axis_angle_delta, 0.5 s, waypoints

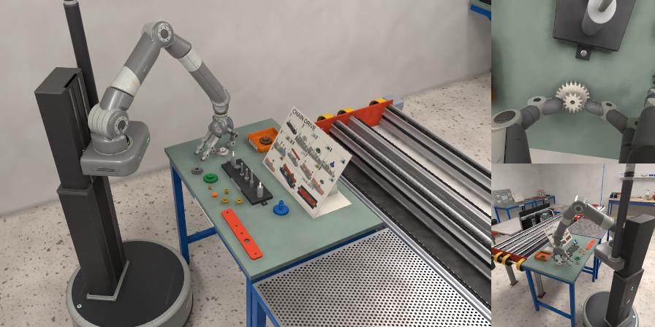R 432 360 26, 0 0 -100, -76 -65 0, 36, tips 0 -31 158, 30 125 157, 0 29 160, -30 122 159. Base. Camera 704 -1501 1352, -7 80 -60, 100 9 0

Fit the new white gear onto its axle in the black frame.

position: 0.0 0.0 -0.3; rotation: 0.77 -0.57 -0.29 0.1; gripper: 2.6; thumb: 0.0 0.5 0.0; index: 0.0 -0.1 0.1; middle: 0.0 -0.5 0.0; ring: 0.0 0.2 -0.2
base: 0.0 0.0 0.0
